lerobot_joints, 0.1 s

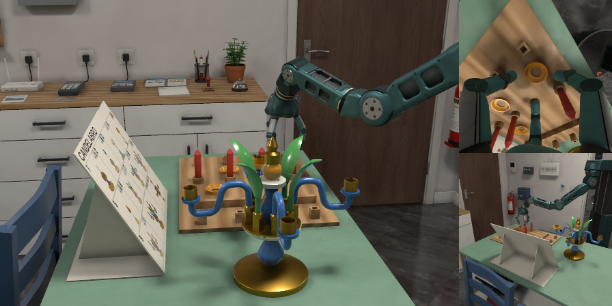R joints 12 47 62 -14 -71 -159, 663 -143 87, 0 0 -100, -85 53 0, 73, tips 0 -44 152, 39 22 153, -39 22 153. Torso joints 716. Base. Camera -14 1181 571, 51 -79 -32, -84 -54 -1
{"j1.pos": 11.6, "j2.pos": 47.2, "j3.pos": 62.0, "j4.pos": -13.5, "j5.pos": -71.5, "j6.pos": -159.4, "grip.pos": 49, "thumb_x.pos": 0.0, "thumb_y.pos": -44.4, "thumb_z.pos": 151.9, "index_x.pos": 38.6, "index_y.pos": 22.3, "index_z.pos": 152.7, "middle_x.pos": -38.9, "middle_y.pos": 22.5, "middle_z.pos": 152.9, "t1.pos": 716.4, "forward.pos": 0.0, "left.pos": 0.0, "turn_left.pos": 0.0}

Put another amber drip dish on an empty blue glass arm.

{"j1.pos": 11.2, "j2.pos": 46.3, "j3.pos": 59.8, "j4.pos": -14.7, "j5.pos": -68.4, "j6.pos": -157.9, "grip.pos": 50, "thumb_x.pos": 0.0, "thumb_y.pos": -45.4, "thumb_z.pos": 152.9, "index_x.pos": 39.6, "index_y.pos": 22.3, "index_z.pos": 152.8, "middle_x.pos": -38.7, "middle_y.pos": 22.7, "middle_z.pos": 153.0, "t1.pos": 716.4, "forward.pos": -0.2, "left.pos": 0.0, "turn_left.pos": 0.0}
